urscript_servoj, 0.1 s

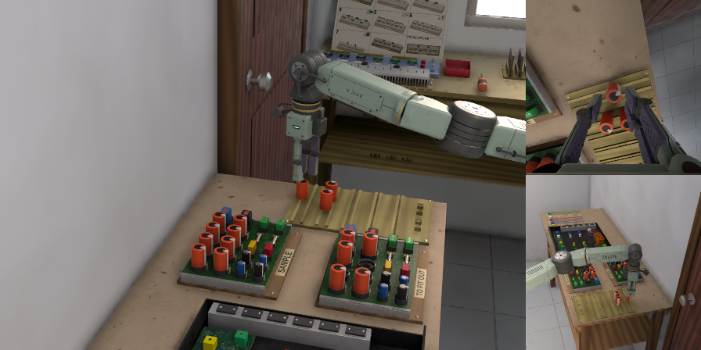R joints 15 102 88 44 82 100 -2, 765 -413 77, 0 0 -100, -85 -53 0, 38. Torso joints 567. Base. Camera 1545 939 809, -40 -81 -43, -90 44 3
servoj([0.2602, 1.7862, 1.5410, 0.7676, 1.4389, 1.7461, -0.0342])
rq_move(174)
set_torso([0.567])
set_base([0.000, 0.000, 0.0000])

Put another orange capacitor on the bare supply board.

servoj([0.2513, 1.7754, 1.5432, 0.7862, 1.4417, 1.7330, -0.0418])
set_base([0.000, 0.000, 0.0003])
